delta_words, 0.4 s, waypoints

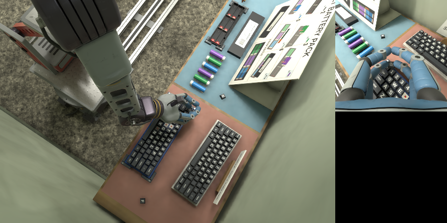R 102 852 240, 78 59 18, 24 -1 -97, 0, tips 18 -6 147, 18 8 147, -18 13 147, -18 -14 147. Camera 926, 2 97 26, 100 -2 0

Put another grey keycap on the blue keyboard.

R left 66 up 1 near 36 cw 26t500502500i500497499m500497499r500503499
